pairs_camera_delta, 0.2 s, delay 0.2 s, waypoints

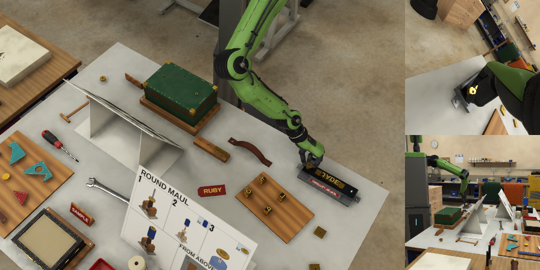R 386 105 1502, -3 76 64, 97 18 -16, 6, tips 15 34 124, 15 66 125, 7 44 67, -10 41 59. Base. Camera 2150, -1 -58 -81

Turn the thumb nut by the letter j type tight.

position x=+0 y=+1 z=-1 rotation rx=+5.5 ry=+14.2 rz=+13.9 grip=-6 thumb thumb_x=+4 thumb_y=+31 thumb_z=-15 index index_x=+6 index_y=-31 index_z=-13 middle middle_x=+0 middle_y=+1 middle_z=-3 ring ring_x=+0 ring_y=+1 ring_z=-3 | base forward=+0 left=+0 turn_left=+0.0
